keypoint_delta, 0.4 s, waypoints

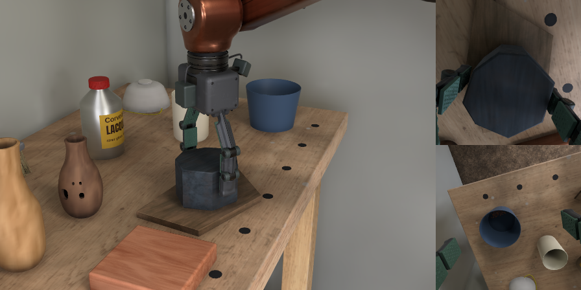R 180 186 1124, 0 100 0, -38 0 -93, 138. L -14 420 835, 0 100 0, 53 0 -85, 106. Camera 475, 0 40 91, 100 -1 0

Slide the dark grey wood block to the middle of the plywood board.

R500500500 L499480499518501475485501527
